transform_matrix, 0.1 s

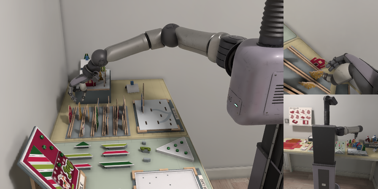R 602 -400 97, 0 0 -100, 99 -17 0, 15, tips 13 26 104, 20 53 105, 6 53 105, -9 34 56. Base. Camera 460 661 614, -10 -90 -43, -99 11 1
matrix: 0.169 0.986 0.004 0.602 0.986 -0.169 0.000 -0.400 0.000 0.004 -1.000 0.097; gripper: 0.015; thumb: 0.013 0.026 0.104; index: 0.020 0.053 0.105; middle: 0.006 0.053 0.105; ring: -0.009 0.034 0.056
base: 0.000 0.000 0.000

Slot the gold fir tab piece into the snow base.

matrix: 0.170 0.985 0.003 0.602 0.985 -0.170 0.000 -0.401 0.000 0.003 -1.000 0.071; thumb: 0.013 0.025 0.104; middle: 0.005 0.053 0.106; ring: -0.008 0.034 0.056
